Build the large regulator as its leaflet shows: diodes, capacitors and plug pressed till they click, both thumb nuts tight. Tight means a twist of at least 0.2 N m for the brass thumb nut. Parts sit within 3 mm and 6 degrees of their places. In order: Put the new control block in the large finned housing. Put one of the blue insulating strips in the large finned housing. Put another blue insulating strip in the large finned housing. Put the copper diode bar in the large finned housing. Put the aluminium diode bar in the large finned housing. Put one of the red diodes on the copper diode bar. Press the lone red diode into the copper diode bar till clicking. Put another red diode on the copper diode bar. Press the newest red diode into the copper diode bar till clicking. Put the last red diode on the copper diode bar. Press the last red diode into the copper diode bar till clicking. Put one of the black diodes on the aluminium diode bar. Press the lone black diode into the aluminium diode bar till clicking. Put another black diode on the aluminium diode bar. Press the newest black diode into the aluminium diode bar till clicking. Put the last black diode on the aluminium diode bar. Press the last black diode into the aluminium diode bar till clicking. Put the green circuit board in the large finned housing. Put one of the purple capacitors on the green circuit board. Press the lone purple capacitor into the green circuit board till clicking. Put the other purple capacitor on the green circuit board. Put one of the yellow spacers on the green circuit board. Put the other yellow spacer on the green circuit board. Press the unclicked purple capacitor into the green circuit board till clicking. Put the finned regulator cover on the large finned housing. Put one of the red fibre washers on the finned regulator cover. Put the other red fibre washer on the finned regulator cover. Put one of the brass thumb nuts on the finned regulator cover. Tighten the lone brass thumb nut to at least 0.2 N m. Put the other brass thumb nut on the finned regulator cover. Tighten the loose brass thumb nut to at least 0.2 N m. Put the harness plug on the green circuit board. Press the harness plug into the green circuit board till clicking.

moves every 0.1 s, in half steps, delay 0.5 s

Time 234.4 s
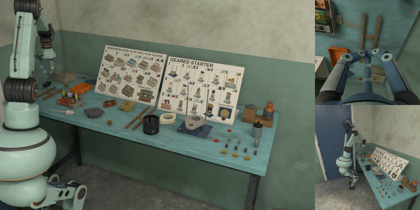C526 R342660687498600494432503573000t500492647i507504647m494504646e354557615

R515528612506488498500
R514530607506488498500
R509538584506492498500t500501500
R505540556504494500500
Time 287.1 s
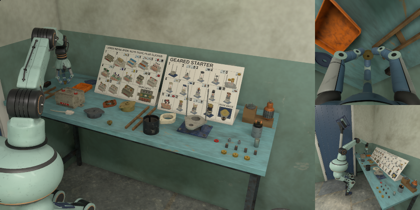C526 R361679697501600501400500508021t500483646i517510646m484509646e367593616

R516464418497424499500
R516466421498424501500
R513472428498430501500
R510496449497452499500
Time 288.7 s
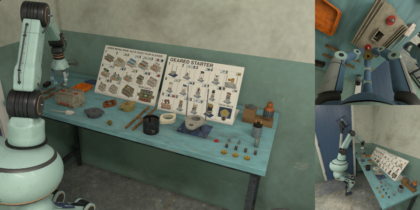C526 R369666656500600500467500406021t500483646i516510646m484509646e374559582

Rt500508497i490495495m510493495
hold
hold
R500504500
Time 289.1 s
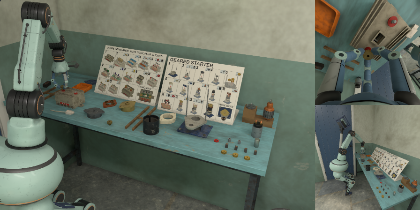C526 R369669656501600501467501406021t500483646i517510646m484509646e374559584

R500506500
R498506501t500509496i489495495m512494495
Rt500510495i488494494m512493494
Rt500511495i486493493m514492493
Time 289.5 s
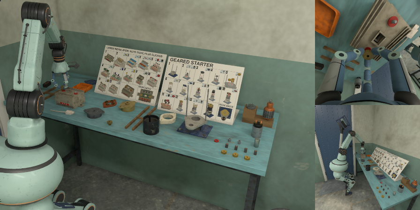C526 R369670656501600501467501406021t500483646i516510646m483509646e374560584

Rt500512494i485492492m515491492
R497502499500508500500t500513494i483491491m517490491
R499500498500548500500t500514493i481490490m518489489
R501498497498588501500
R502498499498608501500t500515492
R500498500500612500500
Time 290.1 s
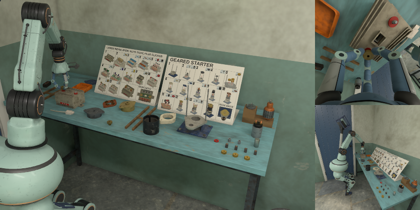C526 R370670656501600501467501406020t500483646i517510646m484509646e374560584

R499498498502614499500i480492489
R499498498500612500500
R498498501500612500500
R498498501500612500500
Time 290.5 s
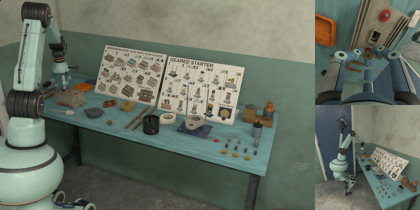C526 R370670656500600500437500422020t500483646i517509646m484509646e375560584

R498498501500614500500
R499498503500614500500
R499498503502612499500
R499498503502610499500
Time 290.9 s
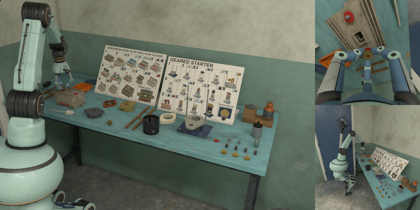C526 R370670655500600500400500496020t500483646i516509646m484509646e375560584

R499498503500612500500
R500498504500614500500
R500498504502612499500
R502498503502614499500
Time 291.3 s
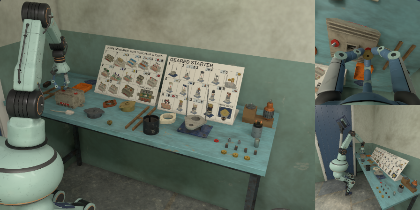C526 R370670655500600500431500573020t500483646i516509646m484509646e375560584

R502498503502612499500i481493490m518489489
R502498503500614500500
R502498503500612500500
R504498502502614499500
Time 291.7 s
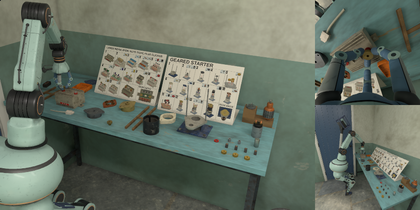C526 R369670655500600500498500600020t500483646i516509646m484509646e375560584

R503498501501612497500
R503498501499610498500
R503498501500612500500
R503498501502614499500
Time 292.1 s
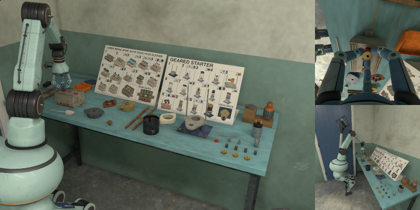C526 R369671655500600500580500560020t500483646i516509646m484508646e375560584

R503498501501612497500
R502498499499604498500t500512494i486494493m514492492
R502498499500566500500t500504498i495498498m505497498
R502496499500524500500t500499500i501500500m499500500
